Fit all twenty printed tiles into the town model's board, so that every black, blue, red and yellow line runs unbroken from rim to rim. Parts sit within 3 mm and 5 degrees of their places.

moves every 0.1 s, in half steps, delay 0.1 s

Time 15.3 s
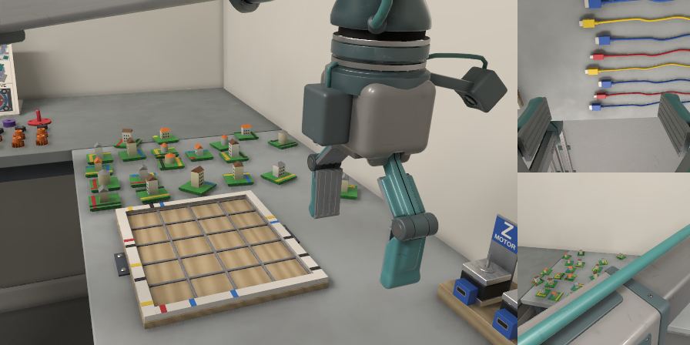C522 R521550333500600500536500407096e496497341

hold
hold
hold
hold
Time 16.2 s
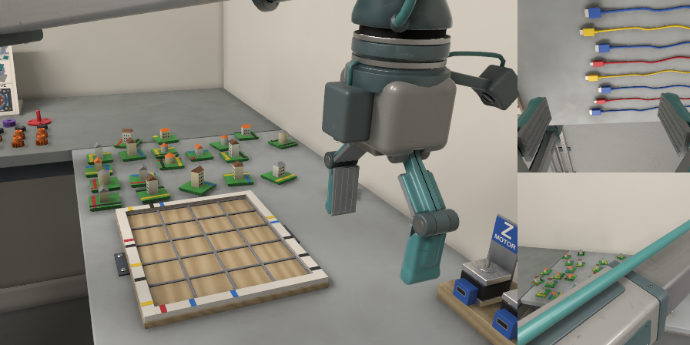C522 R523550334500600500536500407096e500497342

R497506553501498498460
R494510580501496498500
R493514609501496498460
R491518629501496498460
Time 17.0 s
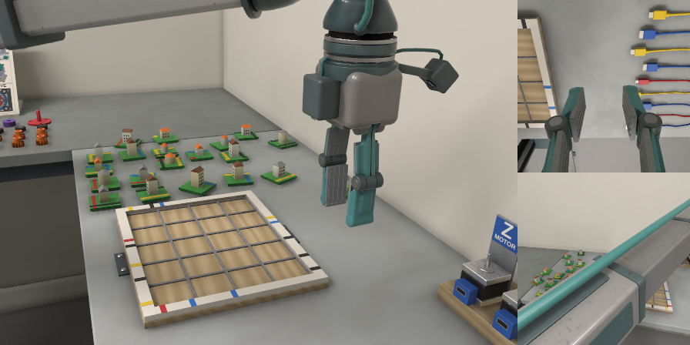C522 R522554363501600500540500408036e497500365

R489520650502494496500
R489520650
R489520650502494496500
R489520650
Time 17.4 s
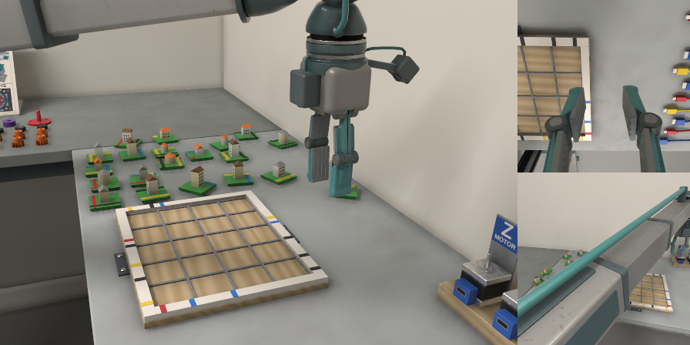C522 R521557386503600501542500409036e495503386

R489520650503494499500
R489518650503494499500
R491518651504494497500
R490518653502494496500
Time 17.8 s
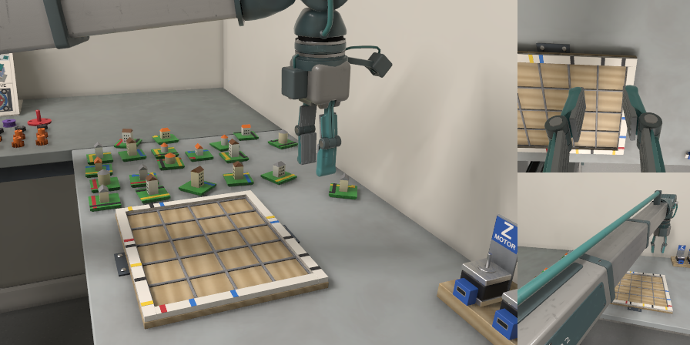C522 R519560409504600502545500411036e493506405

R490520653502494496500
R488520652501494498500
R489520650501494498500
R489520650503494499500
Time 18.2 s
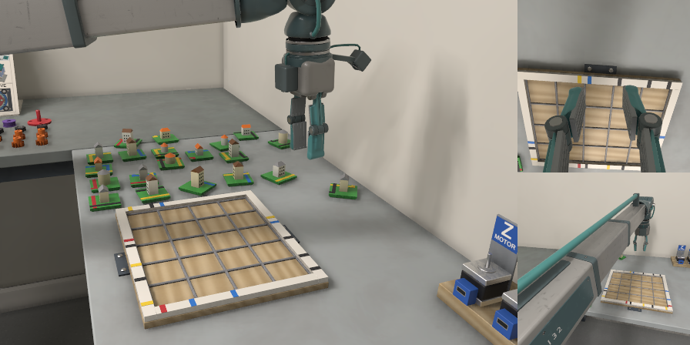C522 R518563433505600502548500412036e491509426

R489520650504494497500
R489520650
R489520650502496496500
R491518651501494498500
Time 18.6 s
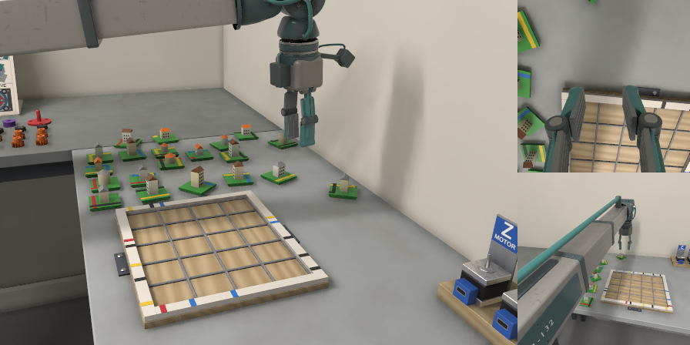C522 R517566456506600503550500414036e490511445

R490518653501494498500
R490520653503494499500
R488520652504494497500
R489520650504494497500
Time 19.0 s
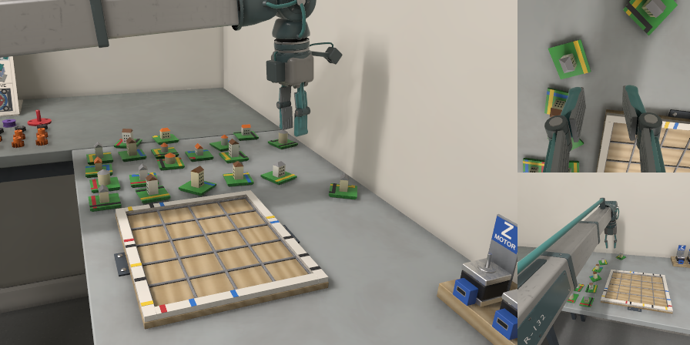C522 R516569479507600504553500415036e489514466

R489520650
R489520650501494498500
R491520651501494498500
R491518651502494496500
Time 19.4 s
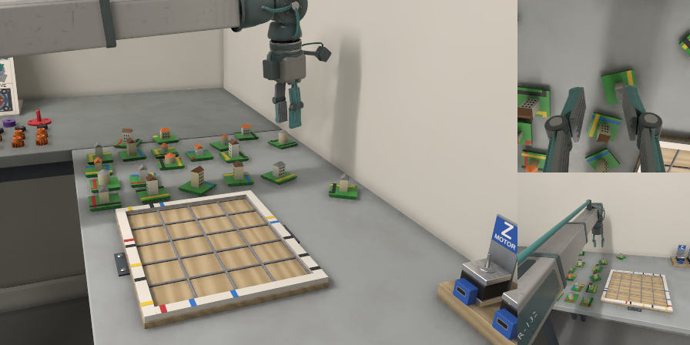C522 R515572502508600505555500417036e488517486

R491518651504494497500
R489520650
R489518638503494499500
R490516623
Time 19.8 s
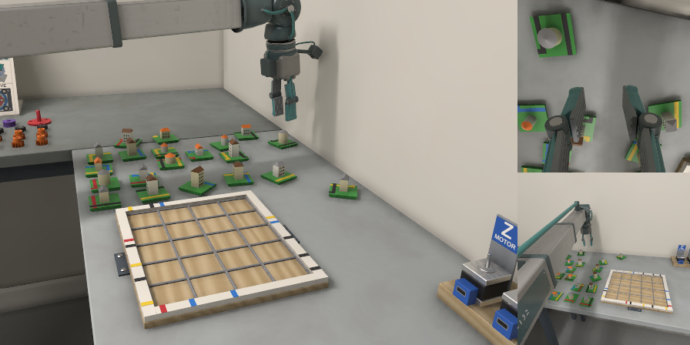C522 R514575525509599506557500418036e487519506

R494512594501496498500
R494508567
R498504538
hold
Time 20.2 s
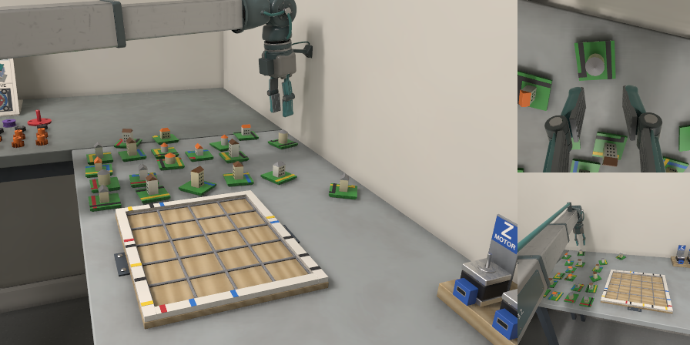C522 R513577539510599507559500419036e487521521

R499500506
hold
hold
R494514499502498501500
R490526497502496501500
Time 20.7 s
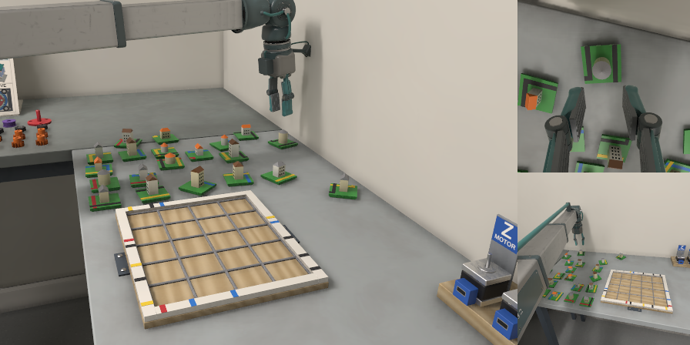C522 R513577541510599507559500419036e487521523

R490538497
R495540497
R496530498
R498518499
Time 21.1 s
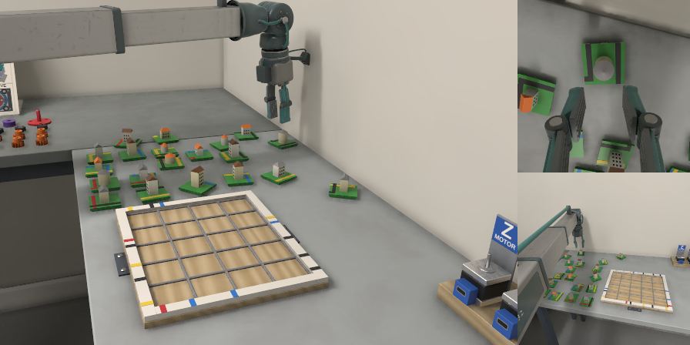C522 R512582540509599508561501420036e486525522

hold
R500502500
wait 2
R508514506
R516530513
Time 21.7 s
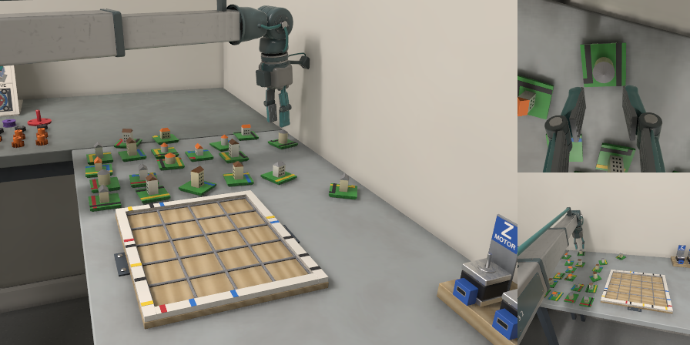C522 R512584540509599508561501420036e486527522

R521550516
R521560516
R515556510
R508544506
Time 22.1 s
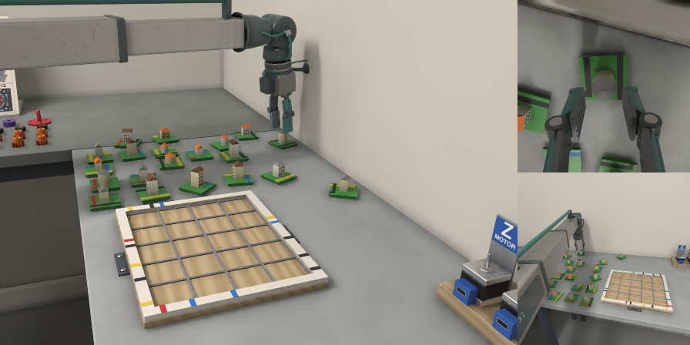C522 R514589542509599508561501420036e488533524

R503526504
R502514501
R500508500
hold
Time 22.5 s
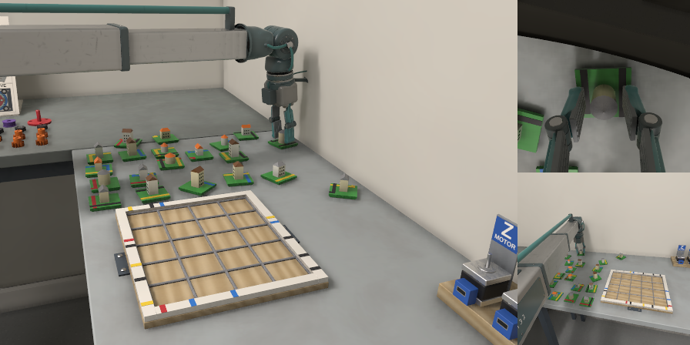C522 R515595543509599508561501420036e489538525

R500502500499500497464
hold
hold
R500500500500500500500
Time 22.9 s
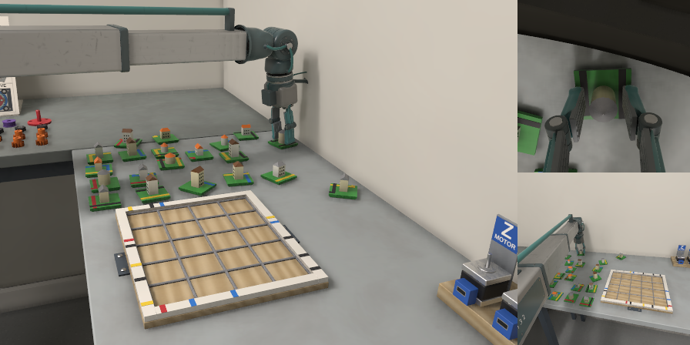C522 R515595543510599508561500420036e489538525

hold
hold
hold
hold
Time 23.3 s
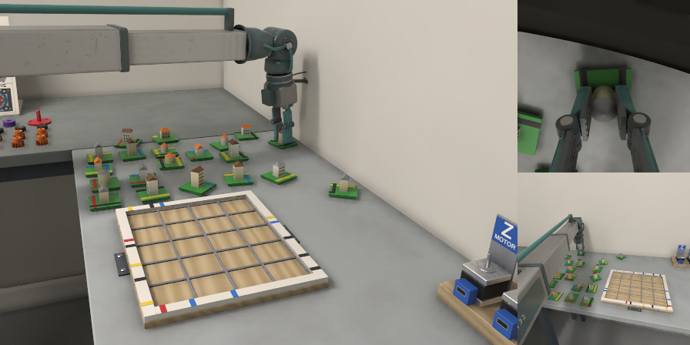C522 R515595543510599508561500420022e489538525

R500488500
R500470500
R501440498
R500414496
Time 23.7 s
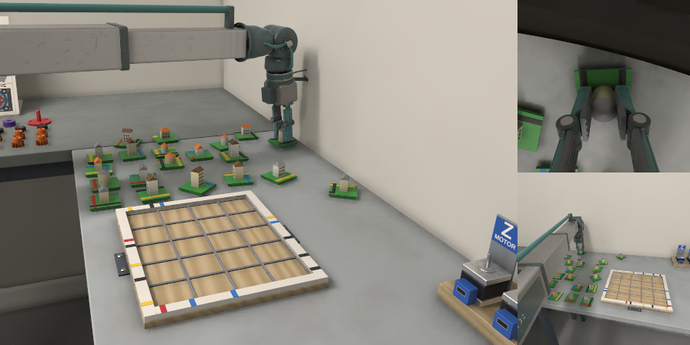C522 R515593543510599508561500420021e489537525

R499406479
R498414461500502500500
R499440429500504500500
R497464402500506500500
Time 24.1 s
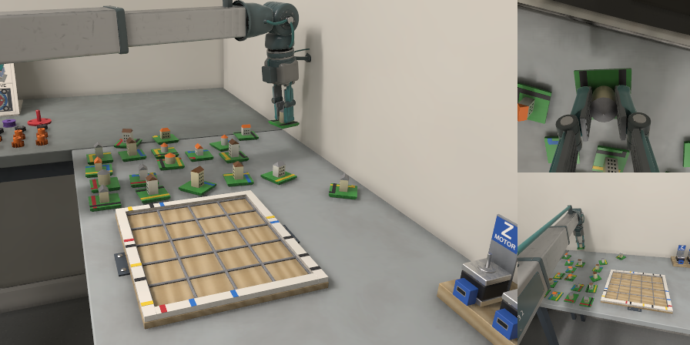C522 R515580540510599508560500420021e489525523

R497486376500506500500
R499494360500508500500
R498498352500508500500
R498500348500508500500
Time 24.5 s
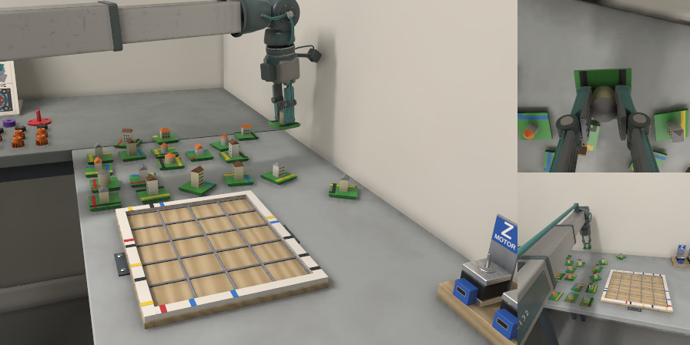C522 R514577521510599507557500418021e487522507

R497500350499508502500
R497500350499508502500
R498500348497508501500
R498500348498508499500
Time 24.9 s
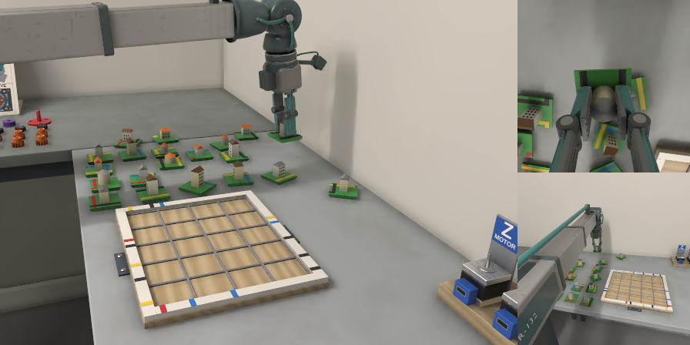C522 R514577498510599507554501416021e485522487

R498500348498508499500
R498500348500508500500
R498500348500508500500
R496500349500508500500
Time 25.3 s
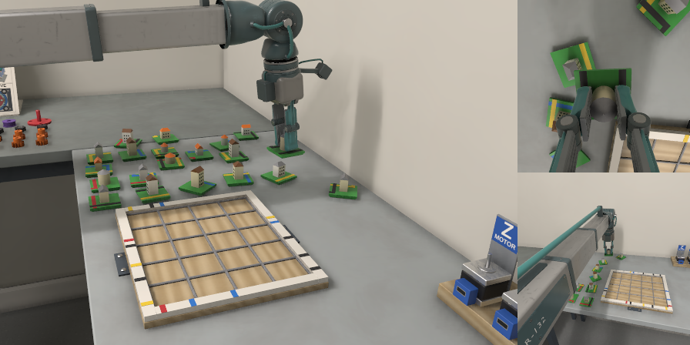C522 R513577475511599506550500414021e484522466

R496500349500508500500
R496500349500508500500
R498500348500508500500
R498500348498510499500
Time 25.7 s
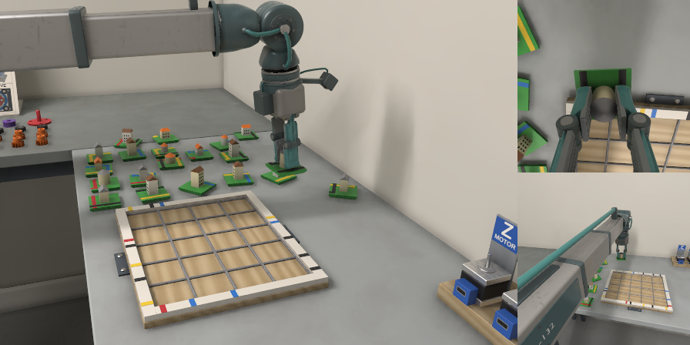C522 R512577452511599506547501412021e482522445

R498500348498510499500
R497500350
R498500348499508502500
R497500350499508502500
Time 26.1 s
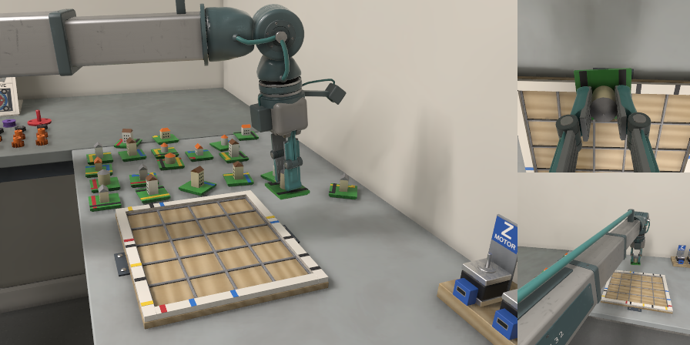C522 R512577429512599506543500410021e480522425

R497500354499508502500
R498502366498508499500
R498508391498506499500
R498520418498506499500
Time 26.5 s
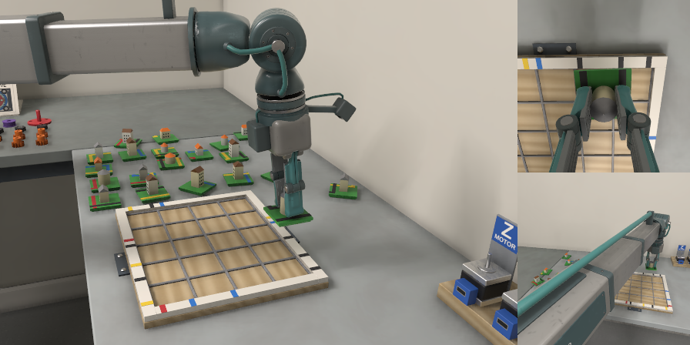C522 R511577407511599505539500408021e480522406

R499540450
R499558472
R499560488
R500552496
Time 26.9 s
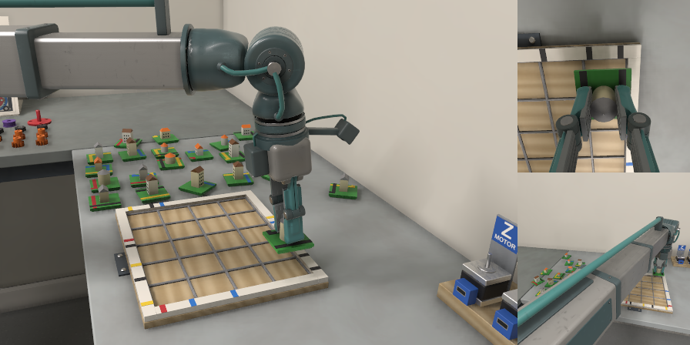C522 R511583399512599504537500407021e479526397

R501532498
R500516500
hold
hold
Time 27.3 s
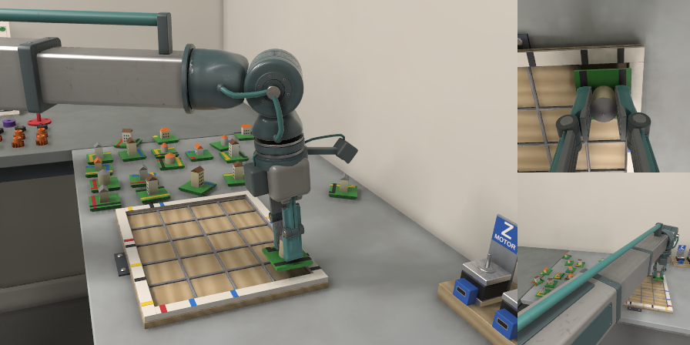C522 R511588398512599504537500407021e479532397

hold
R500510500
R500518500
R500522500
R500520500
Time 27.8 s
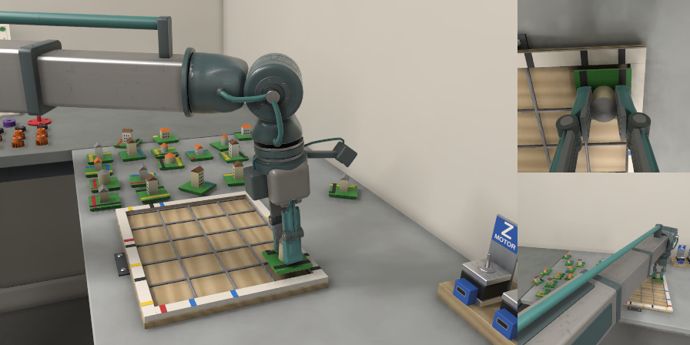C522 R511590398512599504537500407021e479533397

R502516501
R504514500
R504510500
R503506499
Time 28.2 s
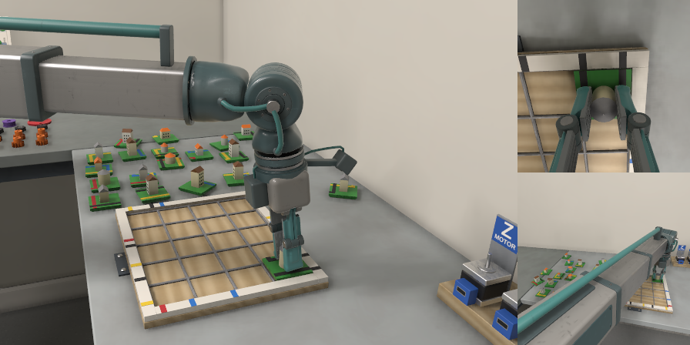C522 R511593398512599504537500407021e479535397

hold
hold
R500502500500500500514
hold
hold
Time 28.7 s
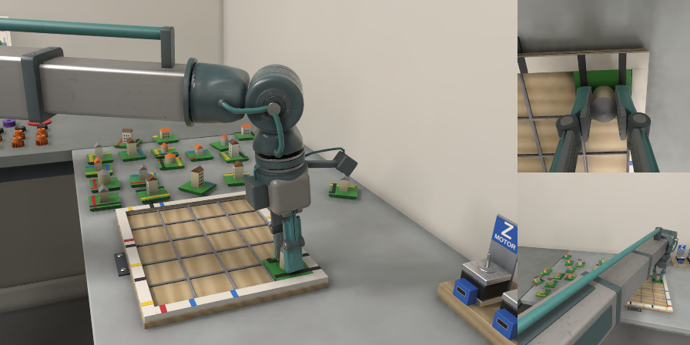C522 R511593398512599504537500407021e480536397

hold
hold
hold
R500492500
R500480500
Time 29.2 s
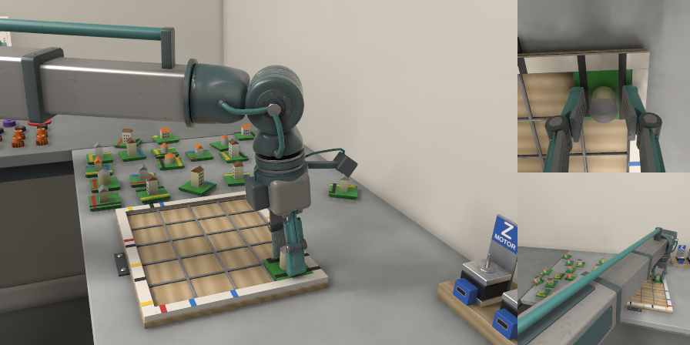C522 R511593398512599504537500407036e480536397

R500458500
R501434503
R499428515
R494442537
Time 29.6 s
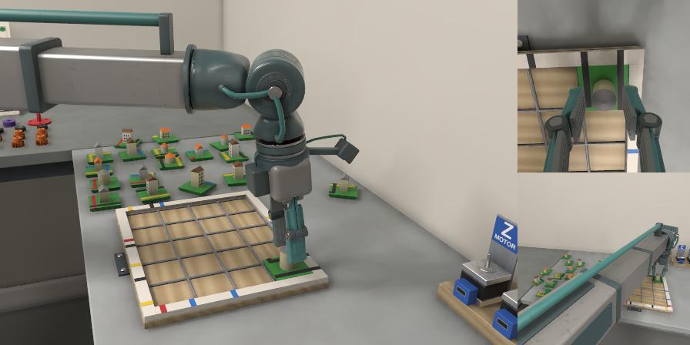C522 R511587398512599504537500407036e480532397

R489466569501500503500
R484484600
R480494625500502504500
R477498644
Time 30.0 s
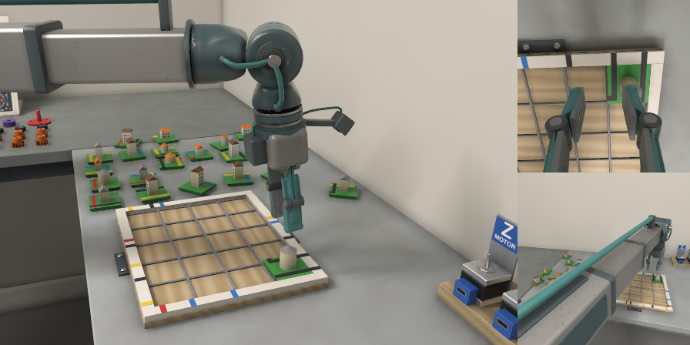C522 R510581409511599504537500407036e479525404

R474500653498502504500
R474500658498502504500
R474500658
R474500658499502502500
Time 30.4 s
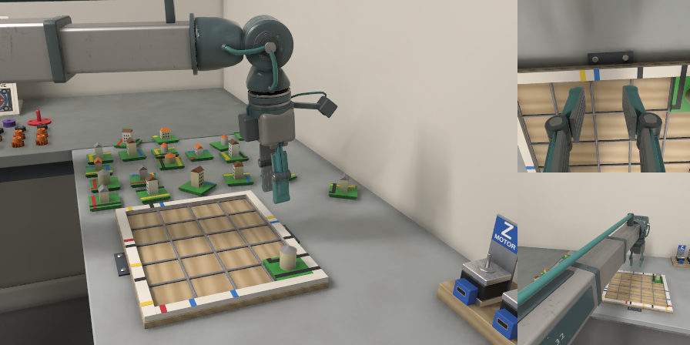C522 R506581432509600503536500407036e477525424

R474500658501502503500
R474500658500502504500
R476500659500502504500
R476500659
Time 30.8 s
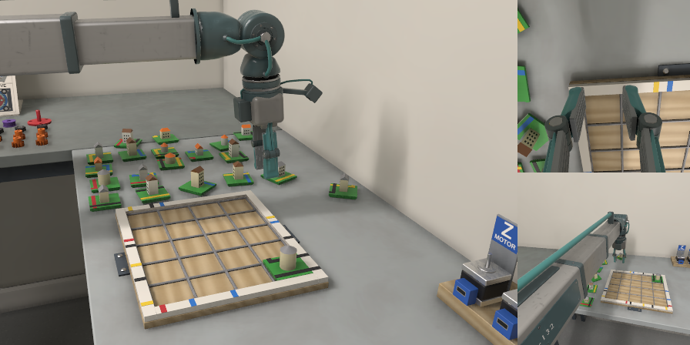C522 R503581456507600503535500406036e475525445

R474500658499502502500
R474500658501502503500
R474500658500504504500
R474500658
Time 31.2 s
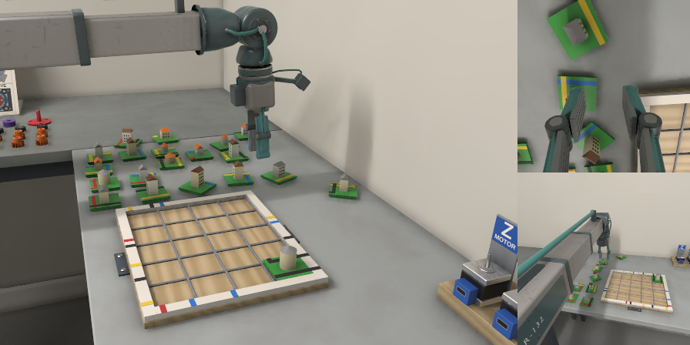C522 R500581480506600502534500406036e473525467

R474500658
R474500658498502504500
R475500656
R477500657500502504500
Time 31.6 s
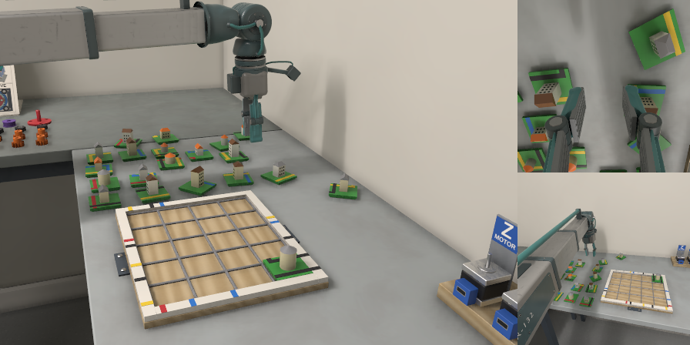C522 R496581504504600501532500405036e472525489

R474500658500502504500
R474500658
R474500658500502504500
R475500656
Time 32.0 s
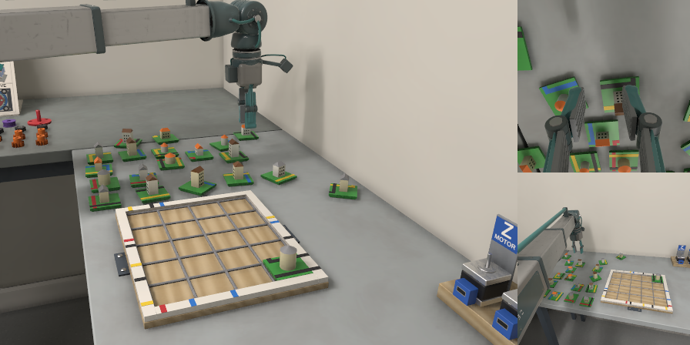C522 R493581529502600501531500405036e471524511

R477502644501502503500
R480504625499502502500
R484510595499502502500
R489520564
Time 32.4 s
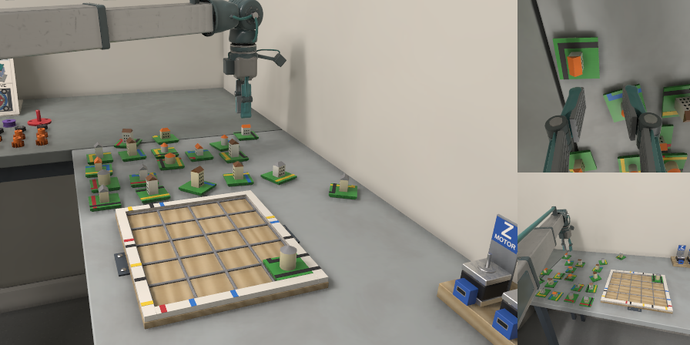C522 R490581550501600500530500405036e470525532

R495522536
hold
R499508506
hold
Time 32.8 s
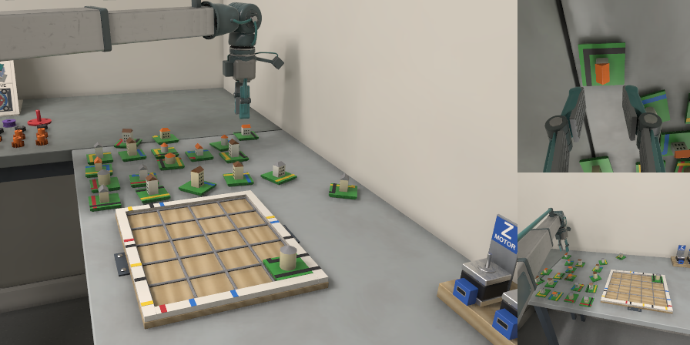C522 R489584556500600500530500405036e470527540

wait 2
R506514501
R513530505
R518550505
R517560507
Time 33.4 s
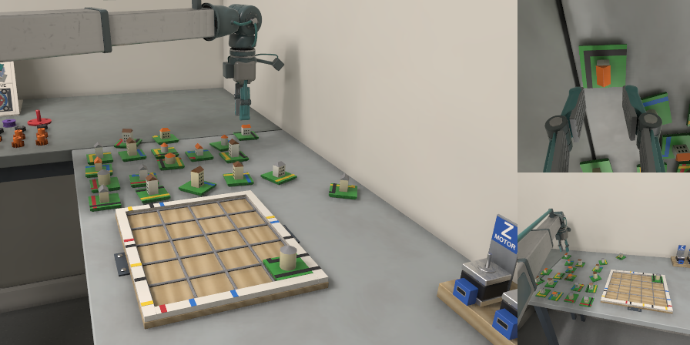C522 R489585557500600500530500405036e470529540

R512556504
R506544501
R503526499
R500514500
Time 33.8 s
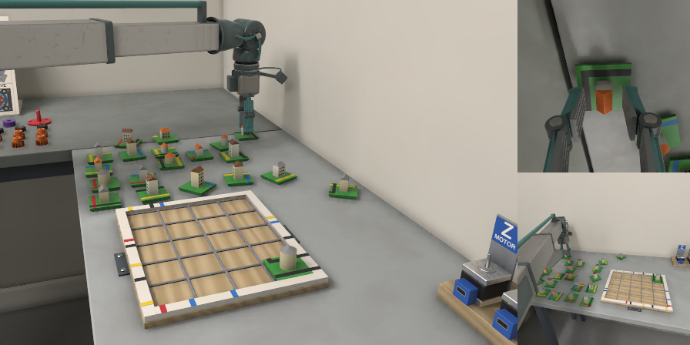C522 R491594557500600500530500405036e472536541

R500508500
hold
R500502500500500500464
hold
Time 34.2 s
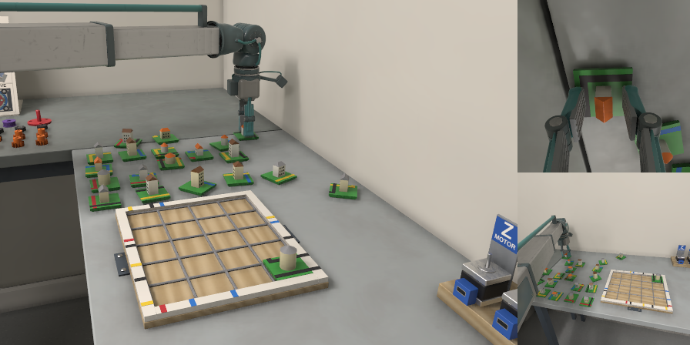C522 R492596557500600500530500405036e472538541

hold
hold
hold
hold
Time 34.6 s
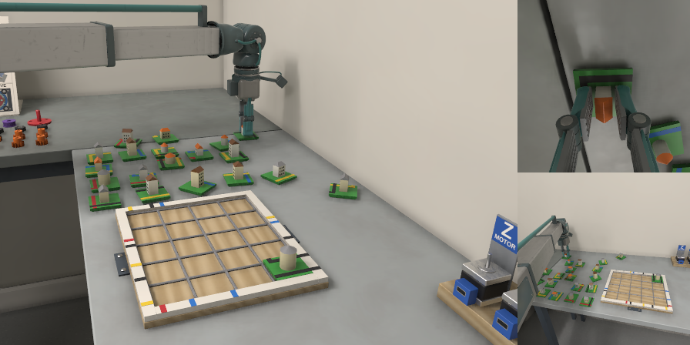C522 R492596557500600500530500405015e472538541

hold
hold
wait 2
R500486500
R500470500
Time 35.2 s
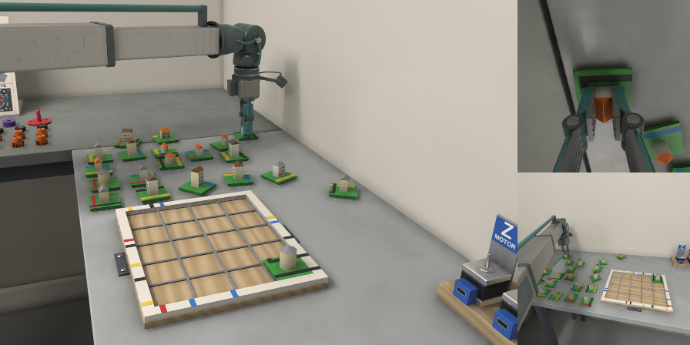C522 R492596557500600500530500405013e472538541

R501438498
R500414496
R502406479500494500500
R504414457500486500500
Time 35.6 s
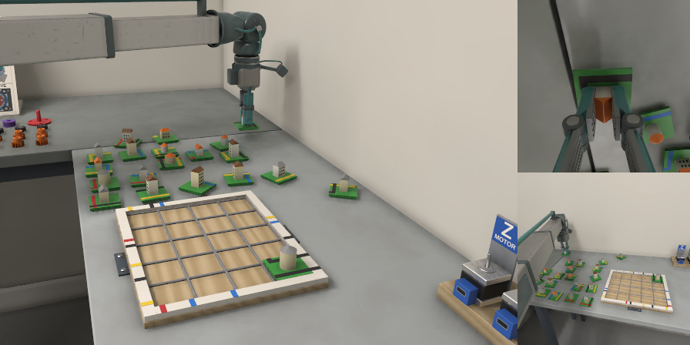C522 R492587557501600500530500405013e472532541

R509442426500474500500
R511466397499464502500
R514486374499458502500
R515494359500454500500
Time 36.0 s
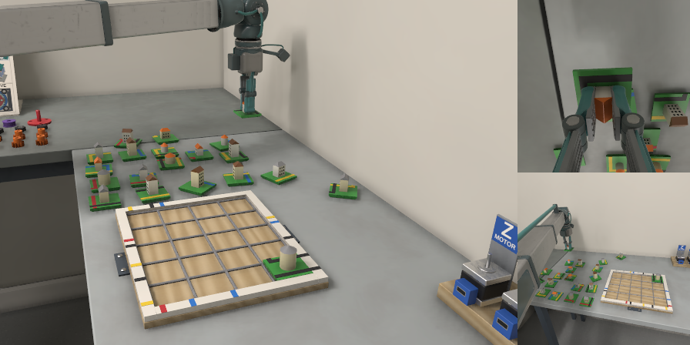C522 R493578546500600500542500409013e473522533

R517498351500452500500
R516500348500452500500
R516500348500452500500
R517500346500452500500
